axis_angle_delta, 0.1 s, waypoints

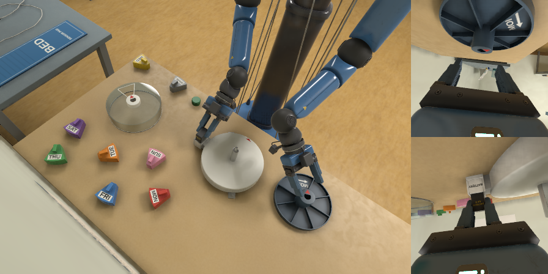R 462 -230 862, 74 -25 -62, 32 95 0, 26. L 558 149 902, 52 64 -57, -78 63 0, 76. Base. Camera 966 -111 1677, -51 -11 -85, -32 95 7

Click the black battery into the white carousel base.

right position: 0.0 -0.1 -0.6; rotation: 0.65 0.74 -0.19 0.9; gripper: 0.0
left position: 0.0 0.0 0.0; rotation: -0.81 0.46 -0.35 0.3
base: 0.0 0.0 0.0
